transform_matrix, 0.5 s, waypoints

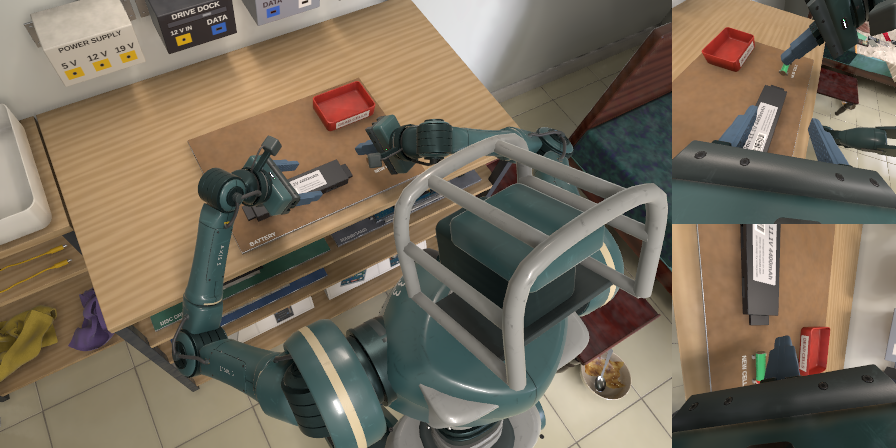R 468 -96 893, 62 27 -74, 69 25 68, 0. L 438 61 919, 13 -79 -60, -99 -13 -4, 72. Base. Camera -32 296 1751, 38 -26 -89, -48 -88 6
right matrix: -0.366 0.695 0.619 0.468 0.930 0.247 0.272 -0.096 0.036 0.675 -0.737 0.893; gripper: 0.000
left matrix: 0.044 -0.991 0.126 0.438 -0.602 -0.127 -0.789 0.061 0.798 -0.041 -0.602 0.919; gripper: 0.072
base: 0.000 0.000 0.000

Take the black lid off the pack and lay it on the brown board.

right matrix: -0.371 0.691 0.620 0.469 0.928 0.278 0.246 -0.077 -0.003 0.667 -0.745 0.870; gripper: 0.001
left matrix: 0.013 -1.000 0.006 0.475 -0.710 -0.013 -0.704 -0.030 0.704 0.005 -0.710 0.870
